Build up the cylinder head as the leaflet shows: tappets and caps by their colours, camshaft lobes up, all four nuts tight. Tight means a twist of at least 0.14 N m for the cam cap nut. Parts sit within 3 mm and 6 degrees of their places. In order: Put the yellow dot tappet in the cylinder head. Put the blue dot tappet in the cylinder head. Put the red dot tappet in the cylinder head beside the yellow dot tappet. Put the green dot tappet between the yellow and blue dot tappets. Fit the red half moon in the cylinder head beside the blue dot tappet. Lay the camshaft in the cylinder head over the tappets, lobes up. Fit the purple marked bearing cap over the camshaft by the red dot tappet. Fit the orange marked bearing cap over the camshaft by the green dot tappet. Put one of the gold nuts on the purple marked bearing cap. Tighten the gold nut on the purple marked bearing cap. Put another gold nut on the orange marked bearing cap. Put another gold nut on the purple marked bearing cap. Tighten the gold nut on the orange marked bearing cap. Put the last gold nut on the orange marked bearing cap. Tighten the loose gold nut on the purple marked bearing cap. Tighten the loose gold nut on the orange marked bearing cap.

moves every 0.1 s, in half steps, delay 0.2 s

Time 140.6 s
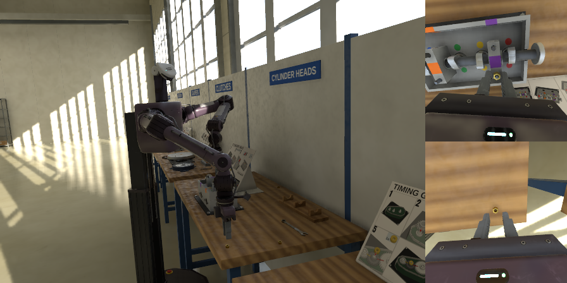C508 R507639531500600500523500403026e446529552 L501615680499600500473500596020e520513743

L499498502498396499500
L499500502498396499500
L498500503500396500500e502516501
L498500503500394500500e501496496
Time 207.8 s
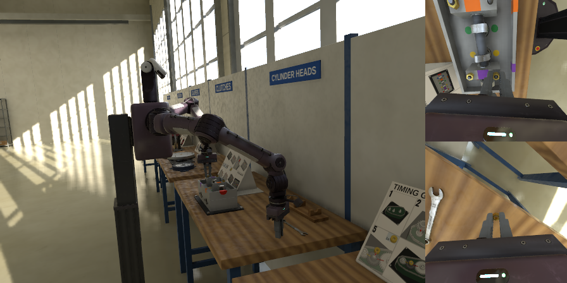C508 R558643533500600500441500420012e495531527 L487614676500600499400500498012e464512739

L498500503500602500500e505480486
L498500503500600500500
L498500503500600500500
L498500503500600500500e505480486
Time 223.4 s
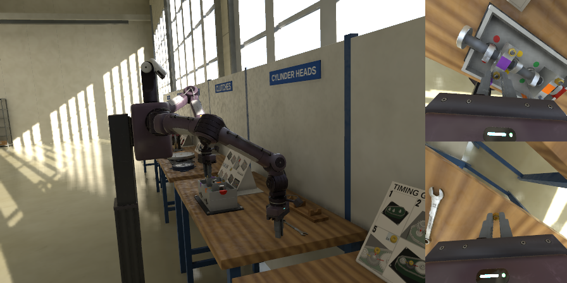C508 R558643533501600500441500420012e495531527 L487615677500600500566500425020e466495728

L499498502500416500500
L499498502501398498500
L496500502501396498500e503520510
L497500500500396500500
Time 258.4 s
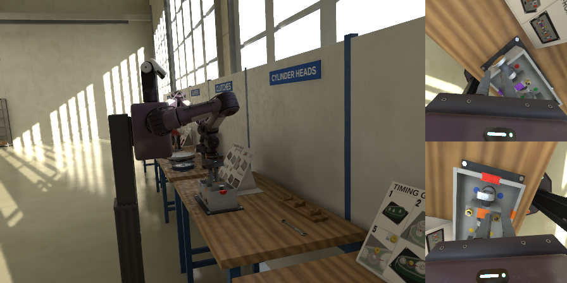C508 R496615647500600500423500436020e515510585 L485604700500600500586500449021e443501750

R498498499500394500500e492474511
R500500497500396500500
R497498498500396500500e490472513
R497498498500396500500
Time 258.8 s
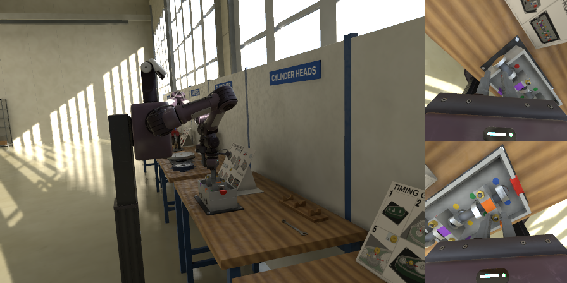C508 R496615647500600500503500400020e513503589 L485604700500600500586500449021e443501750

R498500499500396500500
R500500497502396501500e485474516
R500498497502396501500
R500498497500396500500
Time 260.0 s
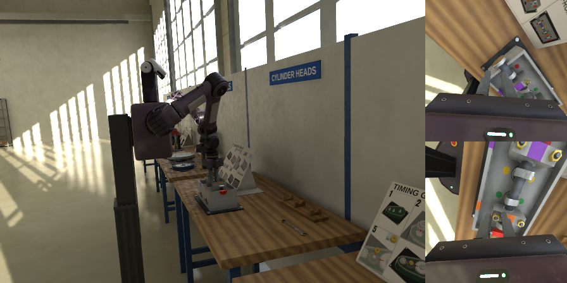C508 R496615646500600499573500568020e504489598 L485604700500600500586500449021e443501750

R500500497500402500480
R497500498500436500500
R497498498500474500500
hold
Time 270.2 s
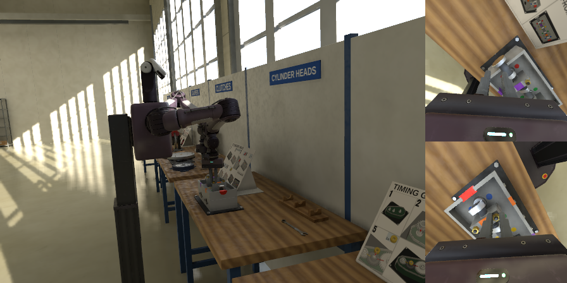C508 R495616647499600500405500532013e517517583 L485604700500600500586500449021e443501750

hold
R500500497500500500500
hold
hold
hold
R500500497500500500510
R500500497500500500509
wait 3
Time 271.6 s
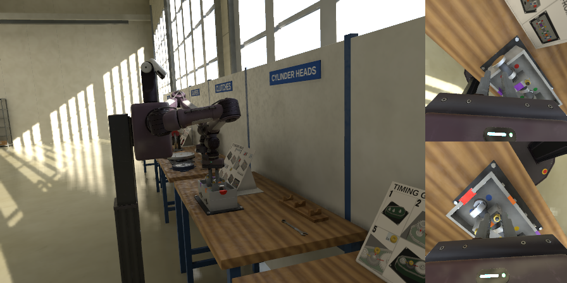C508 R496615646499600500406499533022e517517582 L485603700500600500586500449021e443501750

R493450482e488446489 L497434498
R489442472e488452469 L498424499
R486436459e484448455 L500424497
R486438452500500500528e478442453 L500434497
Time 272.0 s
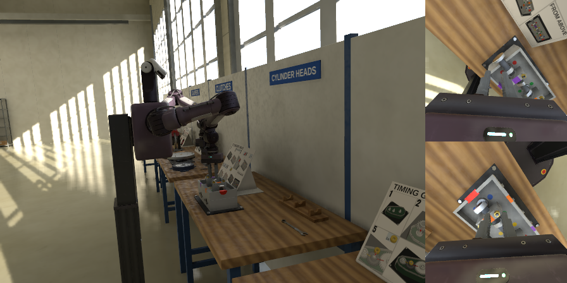C508 R495605643500600500406500533022e515507578 L485590700501600500586500449021e437496751

R488446456e478456456 L498452496
R489458464e483474460 L498470499
R491468476 L500486500
R494480485
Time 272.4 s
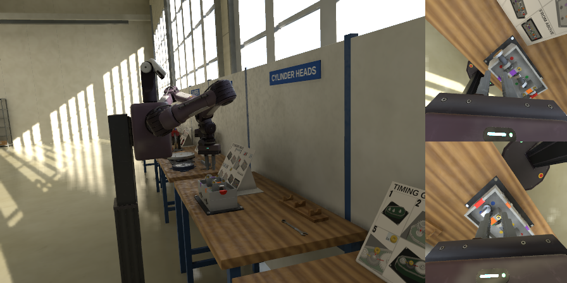C508 R492593634500600500406500533036e510497568 L485579700500600500586500449021e433492750

R496492492 L498500499
hold
hold
hold
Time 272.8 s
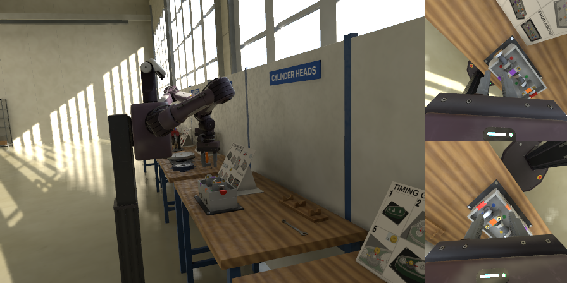C508 R492590632500600500406500533050e509496565 L485579700500600500586500449021e433491750

hold
hold
hold
hold
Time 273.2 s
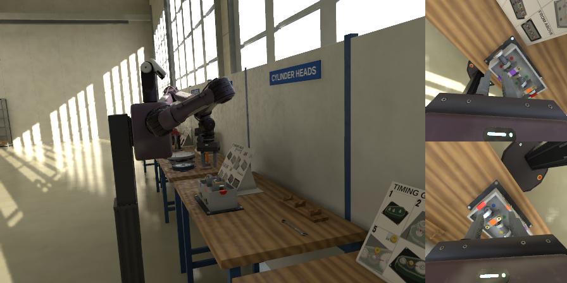C508 R492591632500600500406500533050e509496565 L485579700500600500586500449021e433491750

hold
hold
hold
hold
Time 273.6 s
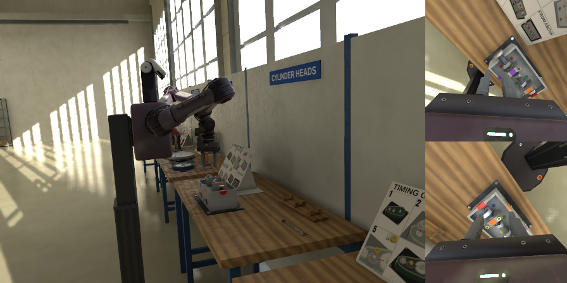C508 R492591632500600500406500533050e509496565 L485579700500600500586500449021e433491750

done
